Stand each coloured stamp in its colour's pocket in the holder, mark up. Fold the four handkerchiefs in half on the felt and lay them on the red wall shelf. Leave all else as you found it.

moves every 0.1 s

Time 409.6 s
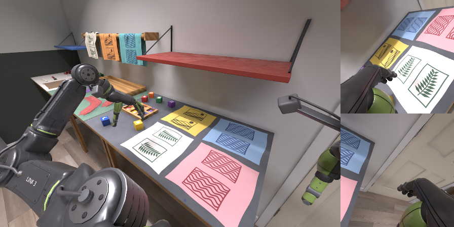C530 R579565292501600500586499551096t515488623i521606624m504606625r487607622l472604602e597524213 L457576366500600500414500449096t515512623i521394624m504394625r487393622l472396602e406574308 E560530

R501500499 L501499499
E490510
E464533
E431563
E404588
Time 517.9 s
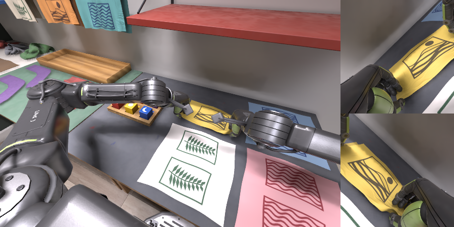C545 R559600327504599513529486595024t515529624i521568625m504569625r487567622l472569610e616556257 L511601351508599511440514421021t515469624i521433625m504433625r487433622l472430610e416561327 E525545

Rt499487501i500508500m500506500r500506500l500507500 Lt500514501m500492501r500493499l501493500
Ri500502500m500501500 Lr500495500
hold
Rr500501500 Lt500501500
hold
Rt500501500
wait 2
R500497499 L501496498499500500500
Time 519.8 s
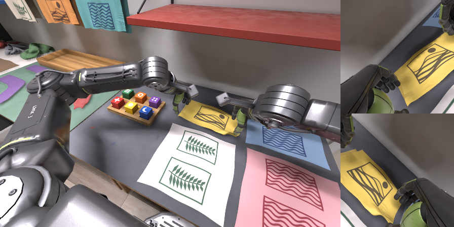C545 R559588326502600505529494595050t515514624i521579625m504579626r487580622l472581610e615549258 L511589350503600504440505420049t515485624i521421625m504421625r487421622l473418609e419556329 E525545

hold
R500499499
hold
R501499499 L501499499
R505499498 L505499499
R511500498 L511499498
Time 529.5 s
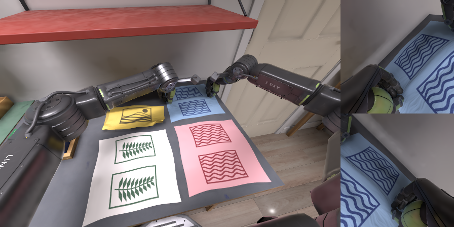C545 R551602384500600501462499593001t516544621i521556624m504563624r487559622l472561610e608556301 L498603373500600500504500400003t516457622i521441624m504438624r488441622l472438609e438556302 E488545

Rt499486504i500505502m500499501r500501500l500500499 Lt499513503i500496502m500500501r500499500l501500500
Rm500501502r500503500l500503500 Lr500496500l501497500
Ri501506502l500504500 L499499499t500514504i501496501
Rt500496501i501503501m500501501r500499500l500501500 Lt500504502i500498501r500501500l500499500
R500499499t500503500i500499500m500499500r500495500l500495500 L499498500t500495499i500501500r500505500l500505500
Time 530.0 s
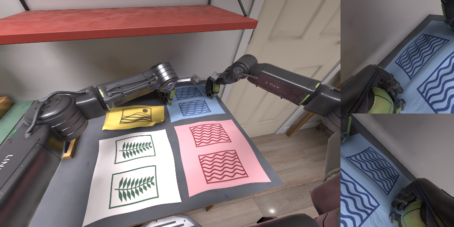C545 R551602384500600501462499593009t515536624i521559625m504561625r487561622l472563609e608556301 L498603373500600500504500400011t515466624i521440625m504439625r488439622l473437609e438556302 E488545

R500497499t501511497i500495498m500498499 L499496499t501485495i500508498m500503499
R500494500t500508497i500496498r500498500l500497500 L499494499t501488496i500506498r500502500l500503500
R499491500499500499500t500501500i500499500m500499500r500501500l500501500 L499492499t500499500i500501500m500501500r500498500l500498500
R499492501t499481503i500514502m500512501r500511500l500513500 L498493501t499521503i500484501m500487501r500489500l498485501
R498495502500500500500t499466503i500525502m500520501r500523500l501522501 L498496503t500533503i501471501m500476501r500476500l500478501
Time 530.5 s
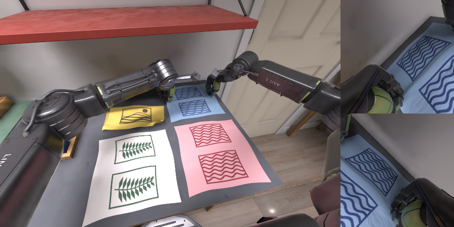C545 R552599384500600500462500593007t515539623i521559625m504561625r487559622l472562609e608555302 L498600373500600500504500400006t515461622i521441625m504439625r488440622l472437610e438555302 E488545

Rt500467501i500523501m500525500r500528500l500525500 L499498502t500534502i500473501m500479501r500472500l499473500
R499498500i500520500l500519499 Li500482500m500484500l501484499
Rm500511500r500512499l500511499 Lm500490500r500490499l502493499
Ll501497499
hold
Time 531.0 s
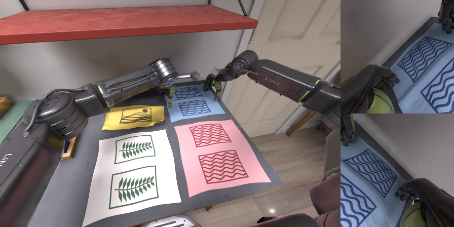C545 R551599385500600500462500593066t515506624i521587626m504587625r487588622l472590609e607555302 L498600374500600500503500400066t515494625i521413625m504413625r487412622l473414610e438554302 E488545

hold
Rl500502499
hold
hold
R500501499 L499500499
R500503500 L499502499
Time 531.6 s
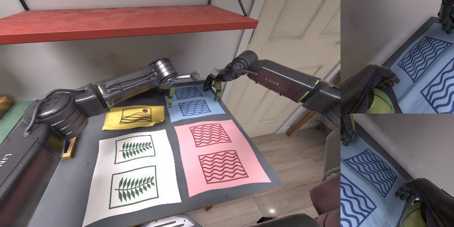C545 R551600385500600500462500593068t515505624i521588626m504588625r487589621l473587610e607555302 L498600374500600500503500400068t515495624i521412625m504412625r487411621l472409609e438555302 E488545

R500503500 L499504499
R499502499 L500503499
R499501499 L500501499
hold
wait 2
R499499499 L499499499
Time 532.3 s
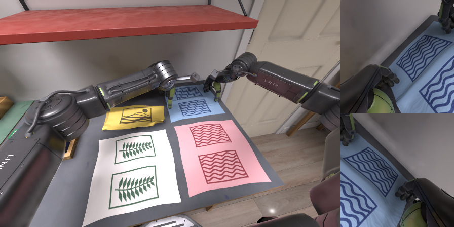C545 R551601385500600500462500593068t515505624i521588626m504588625r487589621l473587610e607556302 L498602374500600500504500400068t515495624i521412625m504412625r487411621l472409609e438555302 E488545

R499501499 L499501499
R499502499 L499502498
R500502499 L499502498
R500503498 L499502499
R500503498 L499503499499500500500
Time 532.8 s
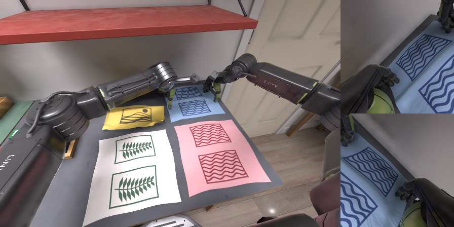C545 R551602385500600501462499593068t515506624i521588626m504588625r487589621l473587610e607556303 L498603374500600500503500400068t515495624i521412625m504411625r487411621l472409609e438556302 E488545

hold
R500504499
L499503499t499500500
Rt499500500 Lm500501500
hold
Ri500500499m500502500
Rm500502501 Lm501501501
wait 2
Rt500502500i500499500m500500501r500498500l499502499 Lt499497500i500502500m500501500r500506500l500506500
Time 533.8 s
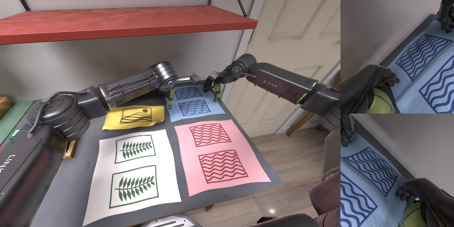C545 R551602386500600501462499593068t515505624i521588625m504588625r487589621l473587610e607557303 L498603375500600500504500400068t515495624i521412625m504411625r487411621l472409609e439556302 E488545

Lt500492500i500504500m500502500
Rm500500501 Lt500487500i500506500m500503500
Lm500504500l500501500
Rt500504500i500497500m500499500r500494500l499498499 Lt500486499i500506500m500506500r500502500l500502500
Rt500509500i500495500m500498500 Lt500489499m500506500r500503500l500503500
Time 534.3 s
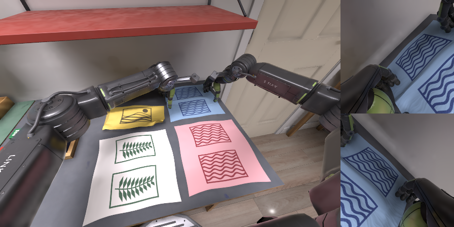C544 R551602386500600501462499593066t515506624i521587625m504588625r487586621l473586610e607557303 L498603375500600500504500400059t515489625i521419625m504412625r487418621l472416609e439556302 E488545

Rt500514500i500492501m500496500r500495500l500497499 Lt500493500i500503500m500506500r500504500l500504500
Rt500513500i500495500r500497500 Li500503500m500507500r500506500l500505500
Rt500514499i500495500m500494500r500497500l500498500 Li500501500m500506500r500504500l500503500
Rt500510499r500497500l500497500 Lt500503500i500499500m500503500r500499500l500498501
Rt500506500m500494500r500496500l500497500 Lt500507500i500496500m500499500r500493500l501494500
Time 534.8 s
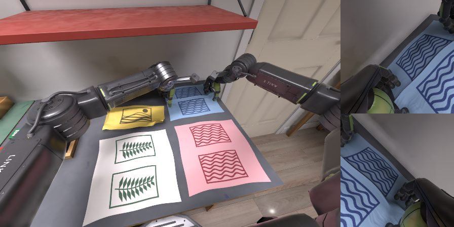C545 R551602386500600501462499593051t515516624i521579625m504586625r487579621l472581609e607557303 L498603375500600500504500400048t515482624i521421625m504417625r487423621l472421609e439556302 E488545

R500503498i500498500m500493500r500496500l500496500 Lt500508500i500495500r500492500l501496500
Rt500501500i500499500r500496500 L500502498t500509500i500494500m500498500l500495500
Rl500497500 Lt500508500i500494500
Rm500496500r500498500l500498500 Lt500508500i500495500l500498500
R500504498t500499500 Li500495500
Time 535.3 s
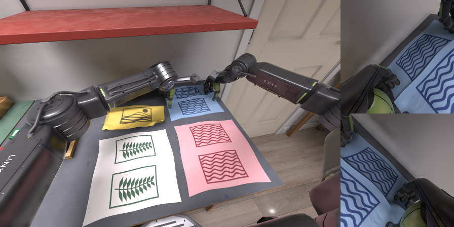C545 R551602386500600501462499593048t515517624i521577625m504583625r487575622l472577609e607556303 L498603374500600500504500400057t515489624i521418625m504417625r487415621l472413610e439556302 E488545

L499502499t500503500i500497500m500500501r500501500
Rt500498500i500503500m500498500r500504500l500504500 L499503499t500499500i500499500m500499501r500505500l500504500
Rt500496500i500505500m500499500r500508500l500508500 Lt500493500i500504500m500501500r500506500l500506500
Rt500495500i500505500m500500501r500509500l500508500 Lt500487500i500507500m500502500
Rt500494500l500505500 Lt501484499i500508500m500503500
